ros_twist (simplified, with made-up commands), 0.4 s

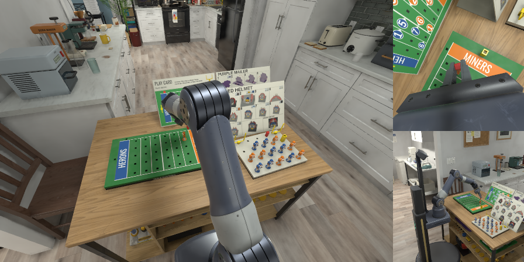R 668 11 155, 34 -36 -87, -72 -69 0, 13. Base. Head -14 44. Camera 22 133 726, 70 -18 -69, -25 -97 0

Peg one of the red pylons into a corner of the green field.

twist: {linear: {x: 0.071, y: 0.266, z: 0.001}, angular: {x: 0.02, y: -0.07, z: 0.64}}
gripper: {position: 0.000}
cmd_vel: {linear: {x: 0.000, y: 0.000}, angular: {z: 0.000}}
head: {pan: 0.00, tilt: 0.00}
